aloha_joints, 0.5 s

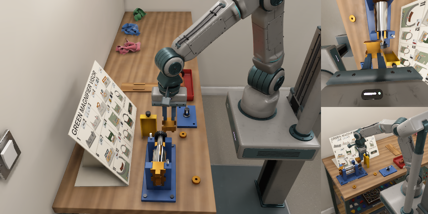R joints -43 15 -14 108 4 58 -63, 442 230 1054, 0 0 -100, 100 0 0, 15. Torso joints 526. Base. Camera 431 913 1684, 4 -76 -65, -100 -4 -2
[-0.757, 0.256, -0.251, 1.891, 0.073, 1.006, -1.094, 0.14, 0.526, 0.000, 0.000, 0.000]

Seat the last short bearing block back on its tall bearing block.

[-0.771, 0.334, -0.290, 1.761, 0.108, 1.060, -1.126, 0.00, 0.526, 0.000, 0.000, 0.000]
